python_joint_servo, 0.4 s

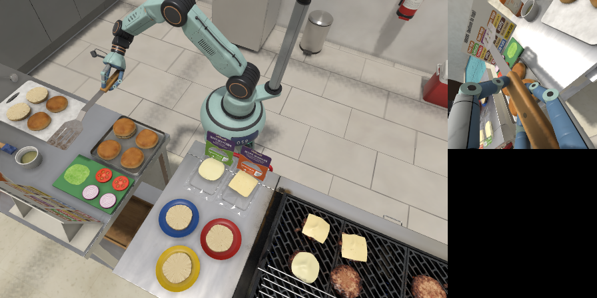R joints 133 44 89 63 72 52, -230 -545 173, 63 -52 -57, -45 35 -82, 16, tips 0 -33 146, 5 5 147, -7 5 147. Torso joints 317. Base. Camera 790 -442 1121, -49 24 -84, 35 93 5
arm.servo_j([2.319, 0.770, 1.559, 1.100, 1.263, 0.906])
arm.gripper.move(0.016)
arm.move_thumb(0.000, -0.033, 0.146)
arm.move_index(0.005, 0.005, 0.147)
arm.move_middle(-0.007, 0.005, 0.147)
torso.move(0.317)
base.move(0.000, 0.000, 0.000)

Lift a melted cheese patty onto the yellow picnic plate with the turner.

arm.servo_j([2.273, 0.529, 1.814, 1.112, 1.257, 0.921])
arm.gripper.move(0.020)
arm.move_thumb(0.000, -0.017, 0.141)
arm.move_index(-0.016, -0.009, 0.131)
arm.move_middle(0.017, -0.009, 0.130)
